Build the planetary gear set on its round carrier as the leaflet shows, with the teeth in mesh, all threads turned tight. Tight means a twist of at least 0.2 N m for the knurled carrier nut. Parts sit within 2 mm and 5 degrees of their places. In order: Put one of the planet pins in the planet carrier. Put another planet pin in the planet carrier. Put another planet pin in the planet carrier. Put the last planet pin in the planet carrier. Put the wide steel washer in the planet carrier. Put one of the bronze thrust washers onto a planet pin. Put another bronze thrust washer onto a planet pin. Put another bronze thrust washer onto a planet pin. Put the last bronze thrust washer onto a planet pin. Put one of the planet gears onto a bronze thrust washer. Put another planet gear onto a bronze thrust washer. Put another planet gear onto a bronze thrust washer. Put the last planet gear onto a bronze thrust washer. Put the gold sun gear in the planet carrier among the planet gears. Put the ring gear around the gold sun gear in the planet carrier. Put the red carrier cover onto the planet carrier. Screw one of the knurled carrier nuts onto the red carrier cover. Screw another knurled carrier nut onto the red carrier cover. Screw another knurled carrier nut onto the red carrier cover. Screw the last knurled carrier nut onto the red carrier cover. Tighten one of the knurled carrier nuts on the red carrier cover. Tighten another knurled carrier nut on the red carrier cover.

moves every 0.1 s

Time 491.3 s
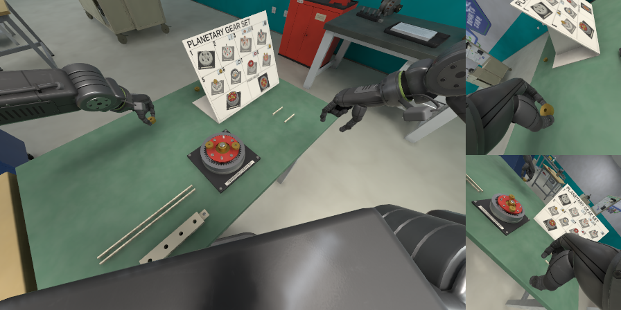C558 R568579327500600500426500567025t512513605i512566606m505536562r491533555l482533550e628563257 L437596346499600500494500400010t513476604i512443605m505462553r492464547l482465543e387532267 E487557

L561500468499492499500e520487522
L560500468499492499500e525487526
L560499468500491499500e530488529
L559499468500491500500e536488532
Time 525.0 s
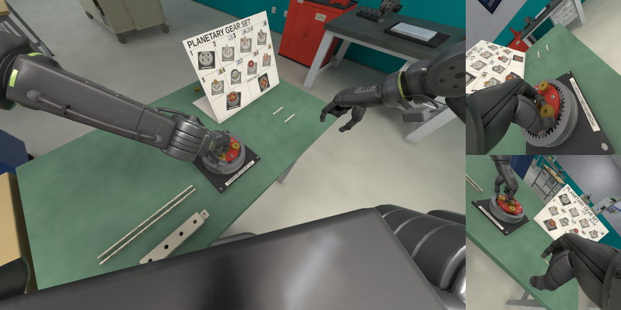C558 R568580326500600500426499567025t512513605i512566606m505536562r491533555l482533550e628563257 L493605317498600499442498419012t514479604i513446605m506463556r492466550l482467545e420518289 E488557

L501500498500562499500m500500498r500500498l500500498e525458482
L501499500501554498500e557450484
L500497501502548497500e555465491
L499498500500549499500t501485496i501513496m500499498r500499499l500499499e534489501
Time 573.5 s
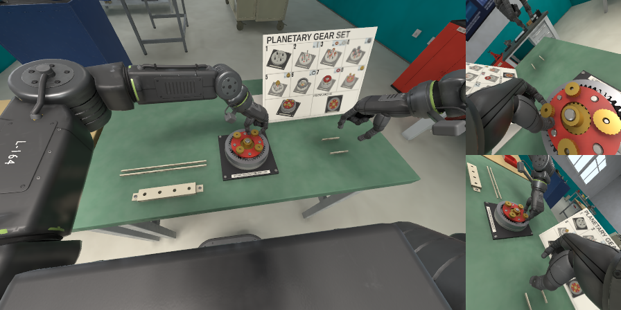C558 R577579319500600500433500574025t512513605i512566606m505536562r491533555l482533550e630563244 L520604340499600500402499481015t512480605i513441606m506462553r492464547l482465543e432547308 E493557

L498499498500444499500e507447492
L498499498501444499500e514462494
L499499499501443499500m500501503r500501502l500501502
L499498500502441499500m500500505r500501503l500501503
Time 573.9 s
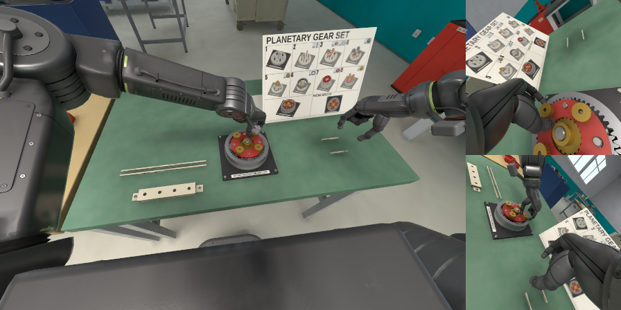C558 R577579319500600500433500575025t512513605i512566606m505536562r491533555l482533550e629563244 L520604340500600498436499423017t512481604i513440606m506463554r492465548l482465544e435532306 E493557

L500498500502439500500t500497500i499504500m500501509r500502508l501502507e536493502
L500498500502438500500t500495500i499506500
L500498499502441501500i499506500e540515506
L499498498501458501500t500501500i500507500
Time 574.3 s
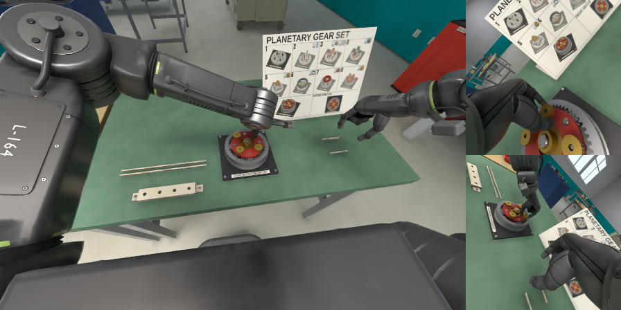C558 R577579319500600500433499575025t512513605i512566606m505536562r491533555l482533550e629563244 L520604340501600500502500400013t511479605i512444606m506464562r492467555l482467550e447532307 E493557

Lt502496499i501505499
L498500499t502491498i502511497m500500498r500500499l500500499
Lt502487497i502511496m500500497r500500497l500500498
Lt501492499i501507498
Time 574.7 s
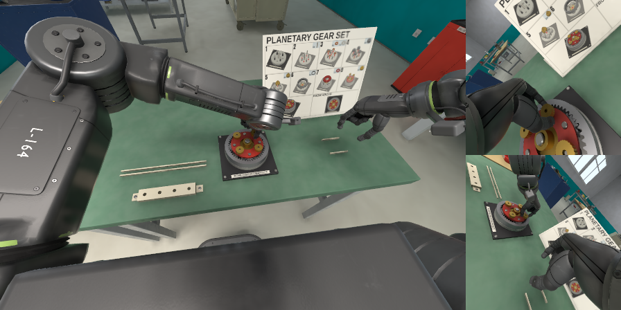C558 R577579319500600500433500575025t512513605i512566606m505536562r491533555l482533550e629563244 L520604340500600500514500401011t512478604i513445606m506463560r492466554l482467549e451535308 E493557

L499499498500503500500m500500497l500500498
L499499499500521500500m500500497r500500498l500500498e485496499
L499499499500541500500r500500498
L499499499500555500500e461500498
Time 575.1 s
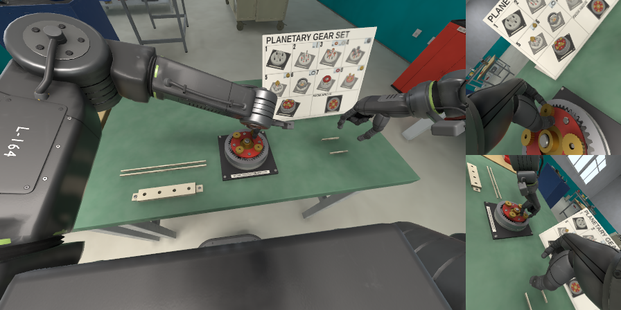C558 R577579319499600500433499575025t512513605i512566606m505536562r491533555l482533550e629563244 L520604340499600500484499401012t513478605i513444606m506463557r492467551l482467546e446534307 E493557

L499500499500561499500t500492498i501509498m500500498r500500498l500499498
L499500499500562499500t499490497i501511497m500500497e464504496
L499500499500562499500t500489497i502513496r500499498
L500499499500560499500t499488496i502515495r500499498l500499498
